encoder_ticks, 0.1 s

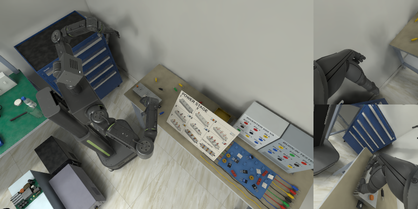R joints 79 73 -86 127 109 -58 -58, 372 -180 97, 12 2 -99, -19 98 0, 18, tips 14 18 91, 14 60 92, 6 37 62, -8 34 55, -18 33 50. L joints 145 78 -115 119 89 -81 40, 449 331 312, 0 0 -100, -100 0 0, 81, tips 13 10 103, 18 -89 104, 3 -90 105, -11 -90 102, -24 -88 86. Torso joints 678. Base. Camera 157 -746 1211, 23 42 -88, 81 -58 -7
2944,2880,1065,3491,3290,1389,1392,18,14,18,91,14,60,92,6,37,62,-8,34,55,-18,33,50,3692,2938,735,3402,3063,1125,2504,81,13,10,103,18,-89,104,3,-90,105,-11,-90,102,-24,-88,86,678,0,0,2048

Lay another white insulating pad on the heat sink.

2944,2880,1065,3490,3291,1389,1392,18,14,18,91,14,60,92,6,37,62,-8,34,55,-18,33,50,3692,2937,736,3403,3062,1125,2505,81,13,10,103,18,-89,104,3,-90,105,-11,-90,102,-24,-88,86,678,2,-34,2053
